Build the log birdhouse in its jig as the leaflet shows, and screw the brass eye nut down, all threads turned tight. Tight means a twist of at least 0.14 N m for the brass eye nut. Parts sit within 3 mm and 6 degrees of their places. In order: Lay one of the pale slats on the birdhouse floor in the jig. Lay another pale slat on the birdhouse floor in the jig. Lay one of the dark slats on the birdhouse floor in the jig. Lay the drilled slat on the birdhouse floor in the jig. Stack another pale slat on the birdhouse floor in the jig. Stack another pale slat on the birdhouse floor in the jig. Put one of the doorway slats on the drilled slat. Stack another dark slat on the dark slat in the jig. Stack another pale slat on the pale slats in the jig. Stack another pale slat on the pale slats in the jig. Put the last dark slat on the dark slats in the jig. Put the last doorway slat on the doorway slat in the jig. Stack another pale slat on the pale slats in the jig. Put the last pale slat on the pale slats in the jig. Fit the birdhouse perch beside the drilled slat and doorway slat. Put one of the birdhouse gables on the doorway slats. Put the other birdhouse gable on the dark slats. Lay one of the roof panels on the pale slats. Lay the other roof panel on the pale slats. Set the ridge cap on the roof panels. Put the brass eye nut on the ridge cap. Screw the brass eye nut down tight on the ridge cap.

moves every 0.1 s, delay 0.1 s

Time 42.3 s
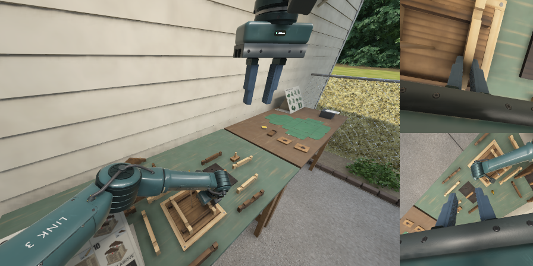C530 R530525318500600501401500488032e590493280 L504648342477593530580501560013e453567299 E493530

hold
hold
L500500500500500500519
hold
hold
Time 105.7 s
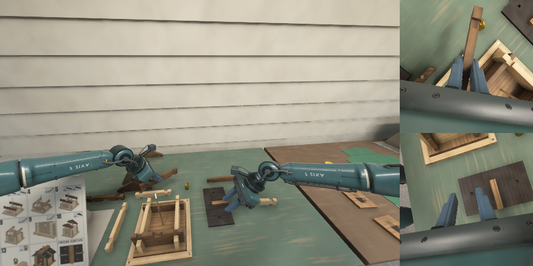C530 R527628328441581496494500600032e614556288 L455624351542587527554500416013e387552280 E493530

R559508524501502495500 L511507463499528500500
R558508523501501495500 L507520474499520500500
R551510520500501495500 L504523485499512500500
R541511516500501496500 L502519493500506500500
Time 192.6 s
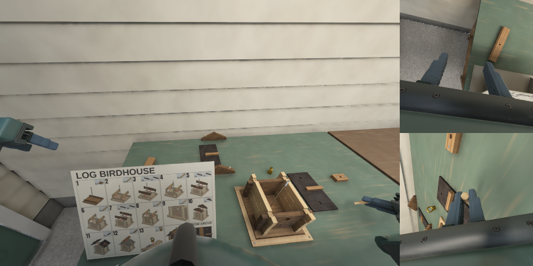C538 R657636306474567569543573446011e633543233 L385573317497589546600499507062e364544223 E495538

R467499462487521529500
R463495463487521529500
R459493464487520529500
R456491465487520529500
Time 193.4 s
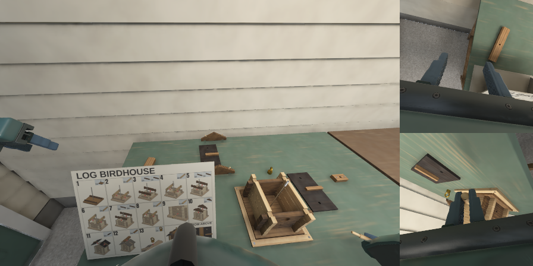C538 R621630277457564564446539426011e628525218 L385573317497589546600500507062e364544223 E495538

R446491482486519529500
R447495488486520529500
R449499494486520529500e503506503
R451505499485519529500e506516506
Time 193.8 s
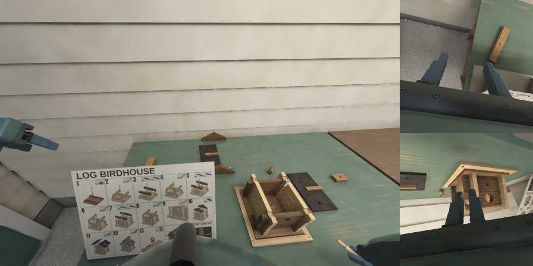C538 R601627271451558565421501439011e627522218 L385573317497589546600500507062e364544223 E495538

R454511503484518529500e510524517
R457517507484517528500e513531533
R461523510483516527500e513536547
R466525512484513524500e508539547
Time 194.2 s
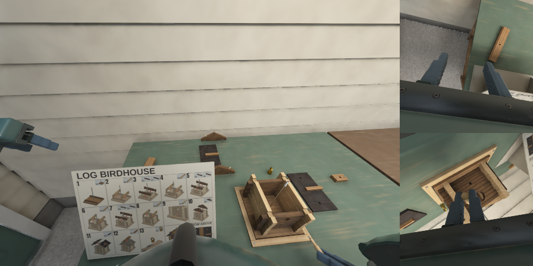C538 R582631272445550567418454467011e631532225 L385573317497589546600500507062e364544223 E495538

R474522513486510519500e502535535
R482516512491507512500e500524521
R491508510495504506500e500513511
R497503506
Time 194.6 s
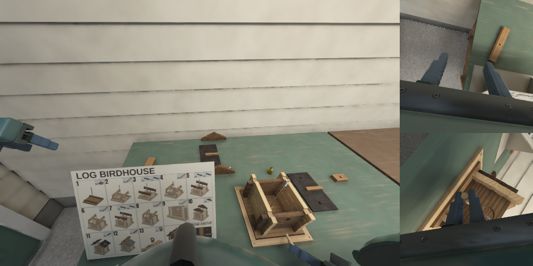C538 R570640277441547566432427491011e633546240 L385573317497589546600500507062e364544223 E495538

R499501502
R500500501500500500500
hold
hold
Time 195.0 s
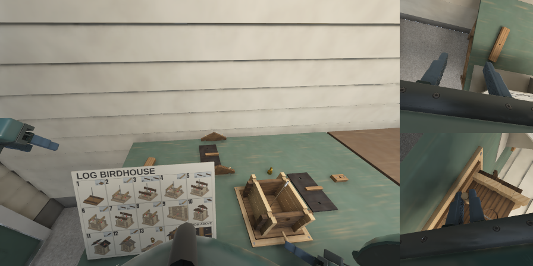C538 R569641279441547565433426493011e633547242 L385573317497589546600500507062e364544223 E495538

R499499506501501500500
R498497511502502500500
R498498510502501500500
R499499506
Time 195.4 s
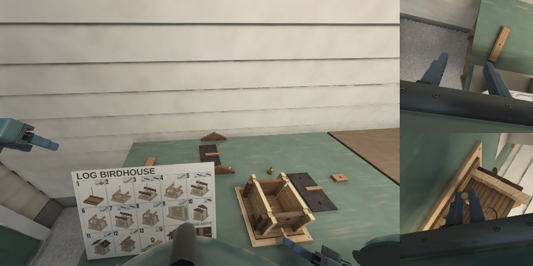C538 R569640282442546567433426493011e633548242 L385573317497589546600500507062e364544223 E495538

R500500504
R500500504
hold
R500500501
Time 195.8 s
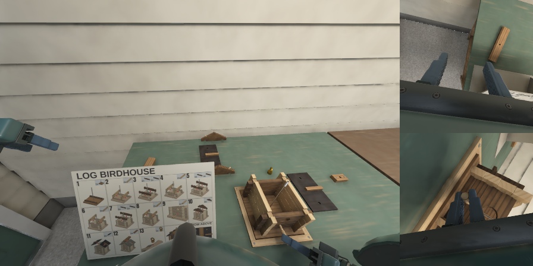C538 R569640283442546567433426493011e633548242 L385573317497589546600500507062e364544223 E495538

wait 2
R500500504
R499500508
R499500509
R499500507
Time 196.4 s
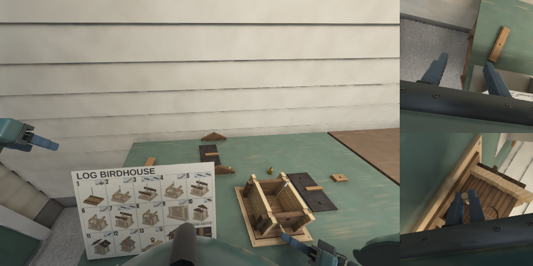C538 R568640286442546567433426493011e633548243 L385573317497589546600500507062e364544223 E495538

R500500505
R500500503
hold
hold
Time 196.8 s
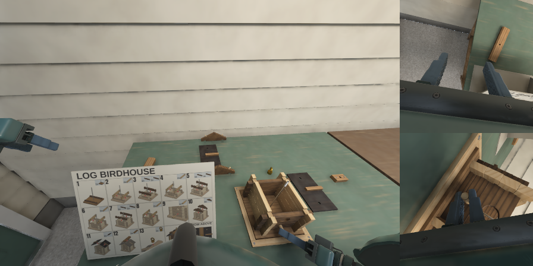C538 R568640287442546567433426493011e633548243 L385573317497589546600500507062e364544223 E495538

R500500501500500500524
hold
hold
hold
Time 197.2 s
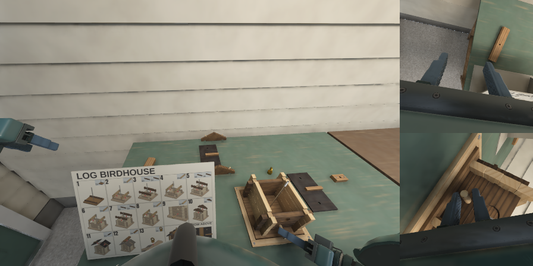C538 R568640288442546567433426493026e633548243 L385573317497589546600500507062e364544223 E495538

hold
hold
R501499498
R504497494
R509493489
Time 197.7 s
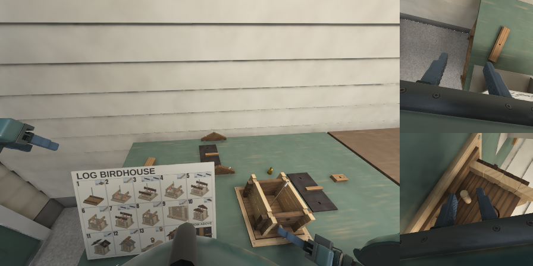C538 R569640287442546567433426493035e633547242 L385573317497589546600500507062e364544223 E495538

R514489484
R518484481502499499500
R522480482506497498500
R523476488512494496500
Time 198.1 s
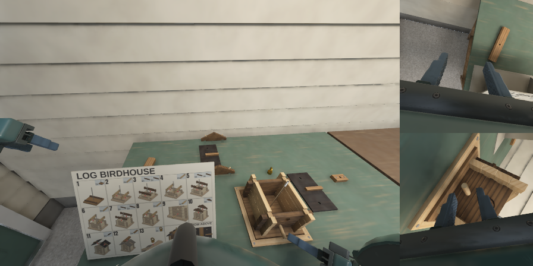C538 R574636281442546567433427492035e633541238 L385573317497589546600500507062e364544223 E495538

R523470496520490493500
R520465502527486491500
R515461506531484491500
R509457509533484491500
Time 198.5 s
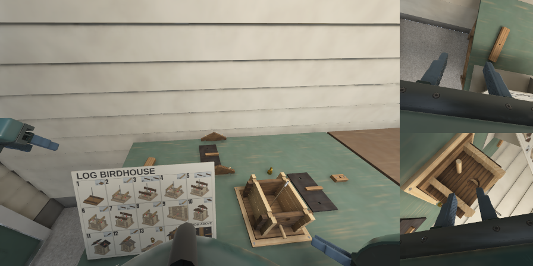C538 R584621278435530569429443458035e632531231 L385573317497589546600500507062e364544223 E495538

R503454512534486492500
R497452513535487493500
R492451514535488494500e497497486
R488452515536490495500
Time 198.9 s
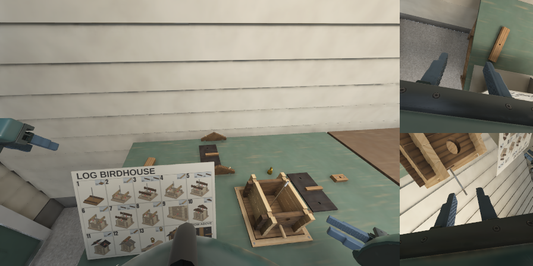C538 R585601283423505563437481424035e630527226 L385573317497589546600500507062e364544223 E495538

R484452514536491495500
R481453512536491496500
R478456510536490496500
R475460508536489496500
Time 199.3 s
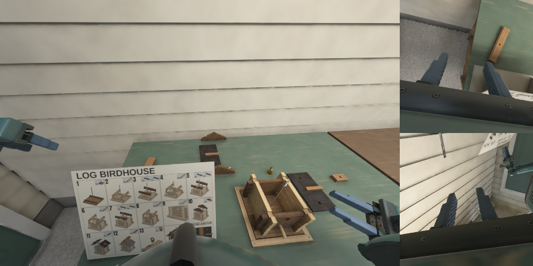C538 R577581288414481548449528419035e630529223 L385573317497589546600500507062e364544223 E495538

R472464507536489496500
R469469506535487495500
R466475506534485494500
R465483507533484493500
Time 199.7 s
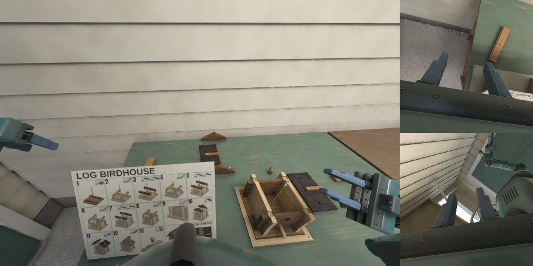C538 R565567290406470517466570438035e632535228 L385573317497589546600500507062e364544223 E495538

R464491508532484492500
R464499511532484490500
R465506515531484488500
R467513520531485487500
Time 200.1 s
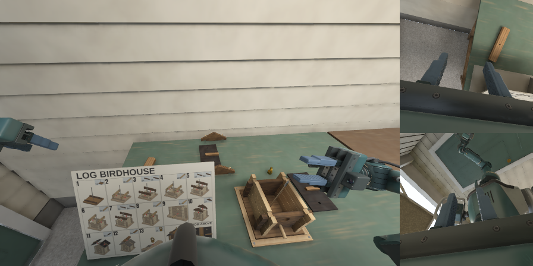C538 R552564293403480486486594468035e633543240 L385573317497589546600500507062e364544223 E495538

R469520525531486486500
R473527528532487485500e485515552
R477533531532487485500e481510551
R481538532532488485500
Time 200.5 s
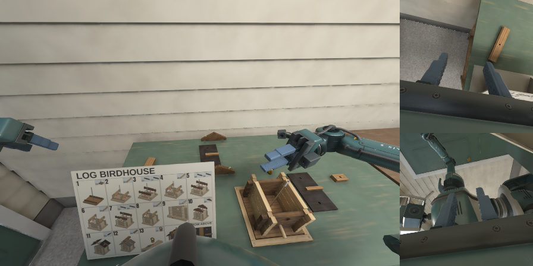C538 R538573305409517461510598519035e626552267 L385573317497589546600500507062e364544223 E495538

R485544532532489485500
R488547532533488486500
R491550533533487487500
R491551534533486488500
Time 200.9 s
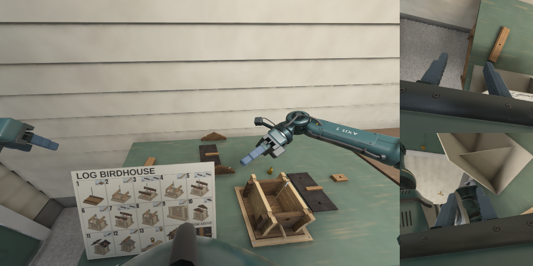C538 R531592319424553463520574564035e618556282 L385573317497589546600500507062e364544223 E495538

R491551536533484489500
R489548539533483490500e475507526
R487546542532483491500e473508525
R486541541529484492500e474509521
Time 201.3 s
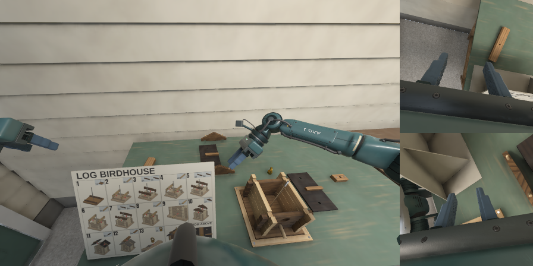C538 R528610333439575476511538592035e610559290 L385573317497589546600500507062e364544223 E495538

R488536535524486494500e477511516
R491528525518490496500e483508511
R496519514510495498500
R499510506504498499500
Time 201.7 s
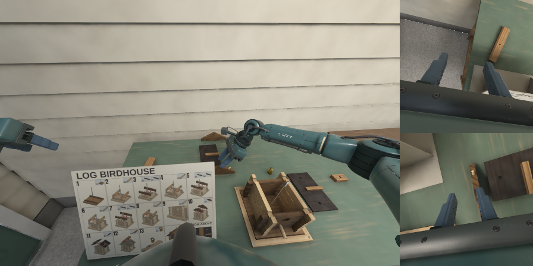C538 R522625348449586493493504600035e600563298 L385573317497589546600500507062e364544223 E495538

hold
hold
hold
R500502501
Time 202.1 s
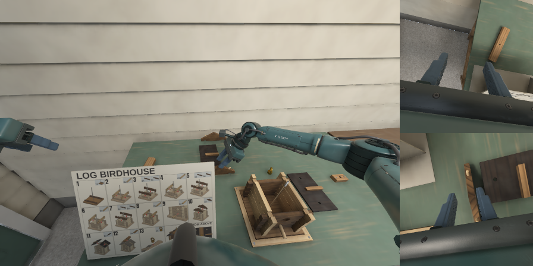C538 R522628350450587495491500600035e598564299 L385573317497589546600500507062e364544223 E495538

R500505502500500500500
R500509503
R501514503
R501519503
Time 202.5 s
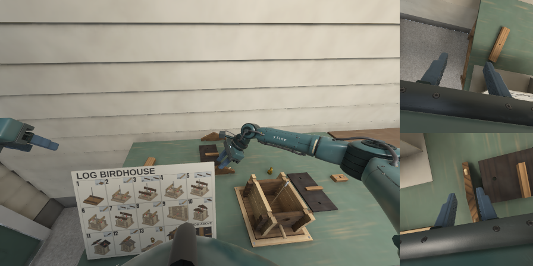C538 R522632351450587495491500600035e597565299 L385573317497589546600500507062e364544223 E495538

R501523503
R501522502
R500519501
R500513500
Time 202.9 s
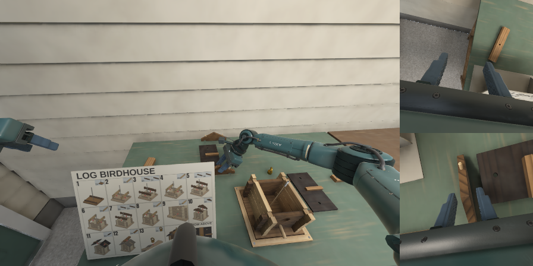C538 R522640352450586495491500600035e595569299 L385573317497589546600500507062e364544223 E495538

R500508500
R500504500
hold
hold
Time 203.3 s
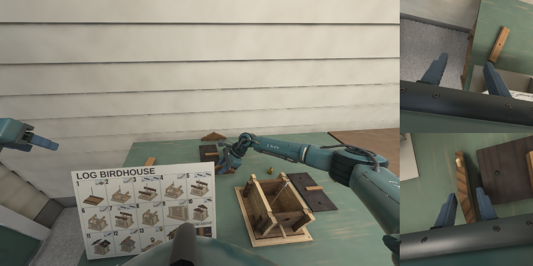C538 R522643352450587495491500600035e594571299 L385573317497589546600500507062e364544223 E495538

hold
R500500500500500500465
hold
hold
hold
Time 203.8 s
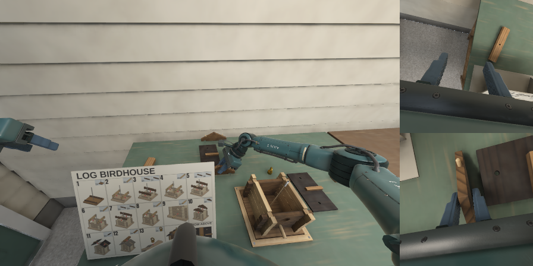C538 R522643352450587495491500600018e594571299 L385573317497589546600500507062e364544223 E495538

hold
hold
R500498500
R500495500
R496490500
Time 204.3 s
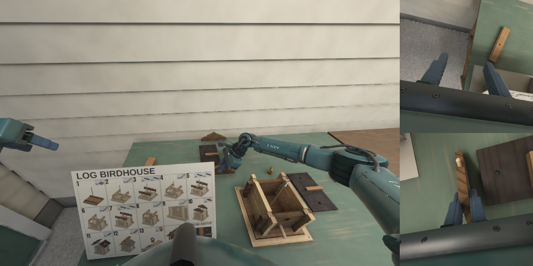C538 R522642352450587495491500600013e594571299 L385573317497589546600500507062e364544223 E495538

R491483499
R482476499
R474469498
R464465497
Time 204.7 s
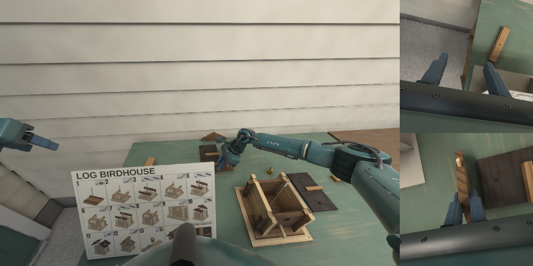C538 R517634351450587495491500600013e593567301 L385573317497589546600500507062e364544223 E495538

R456462496
R451462496
R450462496
R450462496e468480516
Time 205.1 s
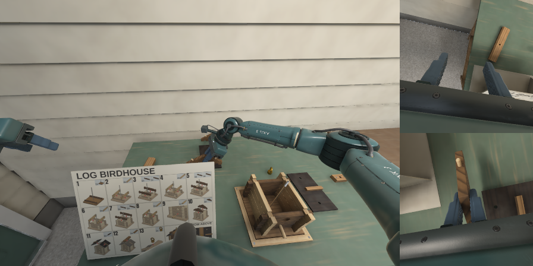C538 R499619350450587495491500600013e583560308 L385573317497589546600500507062e364544223 E495538

R451463496
R456467496
R464473496
R474479498500500501500
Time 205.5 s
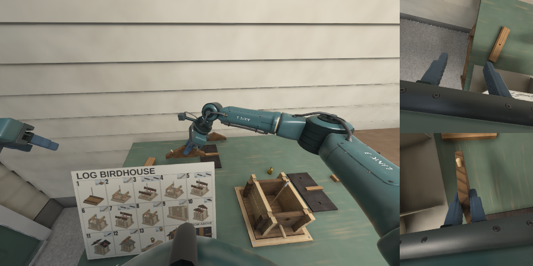C538 R479604348451587495491500600013e569553313 L385573317497589546600500507062e364544223 E495538

R483487498
R491493499
hold
hold
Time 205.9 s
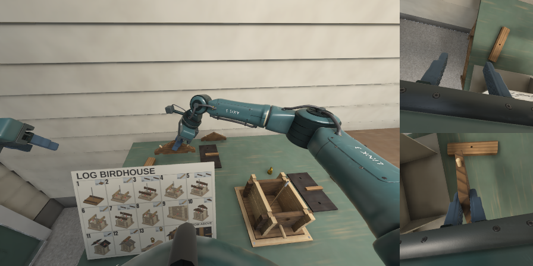C538 R473599347450586495491500600013e565551313 L385573317497589546600500507062e364544223 E495538

R500500500
hold
B499499496
B496495485
B491489469
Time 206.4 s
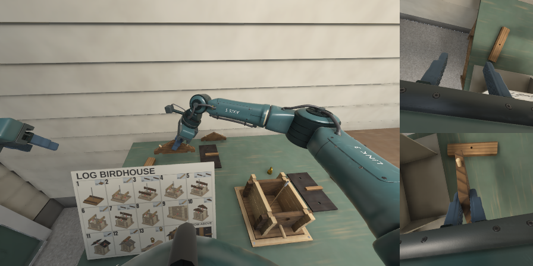C538 R473599347450586495491500600013e567551312 L385573317497589546600499507062e365544224 E495538

B486483454
B483478442
B480475433
B479475428
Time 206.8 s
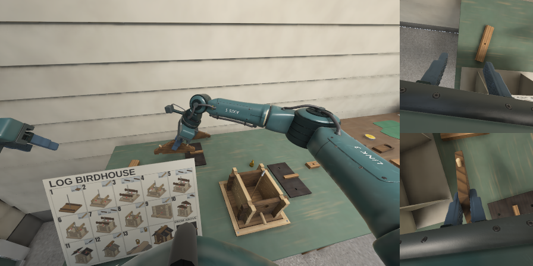C538 R473599347450586495491500600013e570551311 L385573317497589546600499507062e366544226 E495538

B478475428
B480476433
B483479441
B486484453
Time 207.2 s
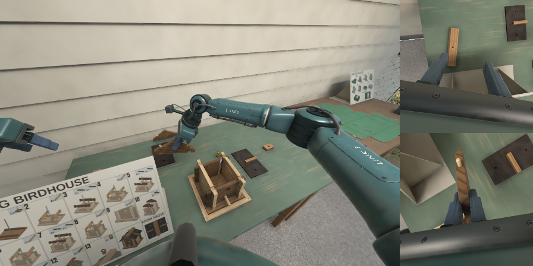C538 R472599347450586495491500600013e565551313 L385573317497589546600500507062e364544223 E495538

B491489467
B496494484
B500497491
B503496483
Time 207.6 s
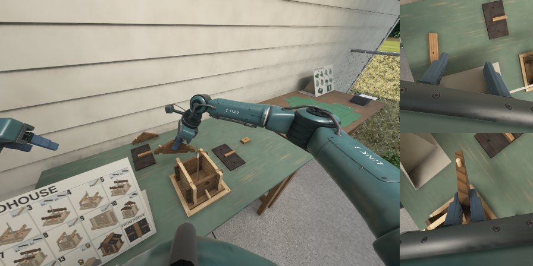C538 R472599347450586495491500600013e565551314 L385573317497589546600500507062e363544223 E495538

B506491466
B508487451
B509483440
B510481432
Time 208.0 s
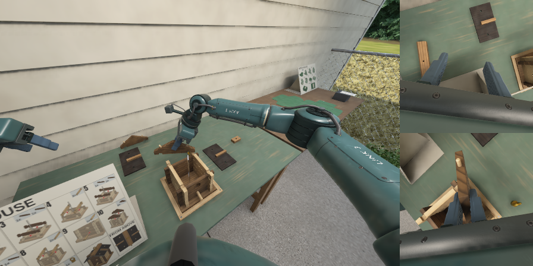C538 R473599347450586495491500600013e569551312 L385573317497589546600499507062e365544227 E495538

B511480428
B511481429
B510482435
B509485445
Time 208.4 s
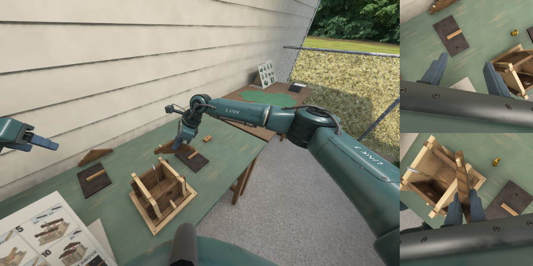C538 R473599347450586495491500600013e565551313 L385573317497589546600500507062e364544223 E495538

B507489457
B504493472
B501497488
hold
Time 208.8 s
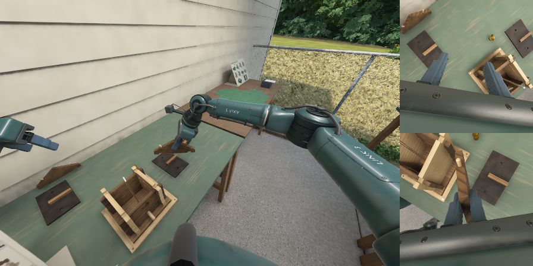C538 R472599347450586495491500600013e565551313 L385573317497589546600500507062e364544223 E495538

hold
hold
hold
hold
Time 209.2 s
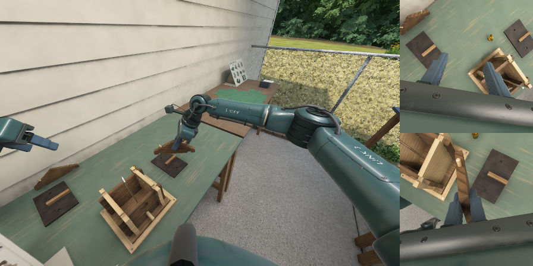C538 R473599347450586495491500600013e565551313 L385573317497589546600500507062e364544223 E495538

hold
hold
R497496494500497500500 L496504502500501501509
R493491487500493500500 L491508504499503502500
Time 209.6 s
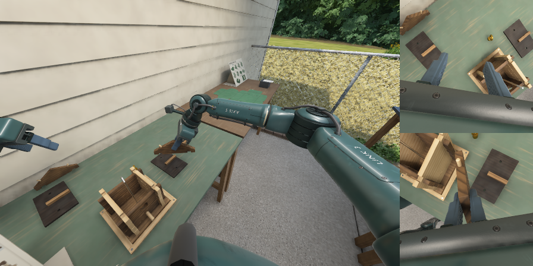C538 R473599347450586495490500600013e565551313 L385573317497589546600500507063e364544223 E495538

R486484475500487500500 L483516506498505503500
R480478464500481500500 L475522510497507505500
R476474455500475500500 L465529514497510507500
R474476451500472500500 L459535517496512509500
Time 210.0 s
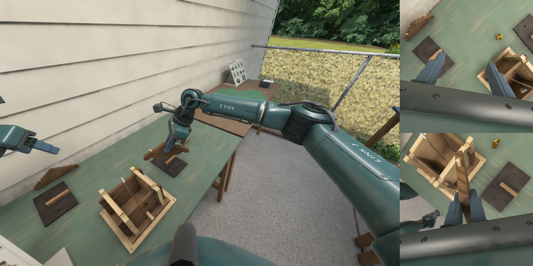C538 R466592335452586484469500595013e562549314 L377580321496590544600506498071e364544224 E495538

R474487450500473500500 L455539519496513510500
R475502452500474500500 L453540520497513511500
R477521456500476501500 L453539520498514511500
R480535461500479501500 L453539520498514511500
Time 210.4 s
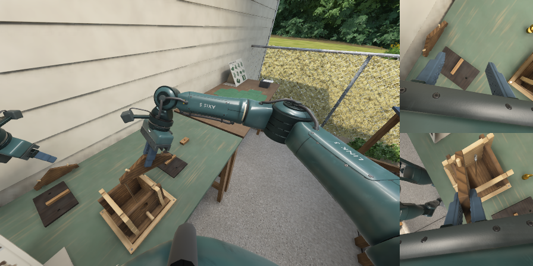C538 R455589314462587468434500575013e550548314 L358597329491591540596519479071e364545230 E495538

R484539469500483500500 L453539520499514511500
R489535478500487500500 L454539520500514511500
R494525487500493500500 L457537519500513511500
R498515494 L461536518501512510500e509512535
